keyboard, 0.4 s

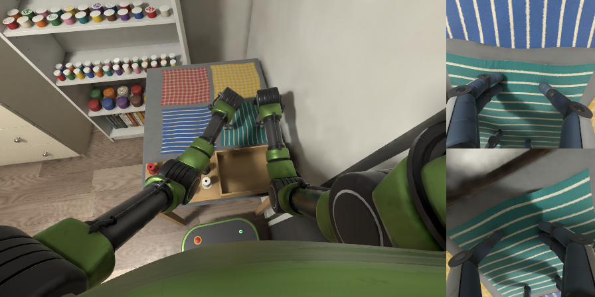R 176 790 545, 0 100 -1, -20 -1 -98, 59, tips 0 -39 145, 12 37 146, -12 37 146. L 20 791 536, 0 100 -1, -8 1 100, 60, tips 0 39 146, 12 -37 146, -12 -39 147. Base. Camera 808, 0 90 44, 100 0 0

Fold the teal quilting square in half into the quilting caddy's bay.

R> d1 f5 w1 L> f3 x1 middle 0 1 -1
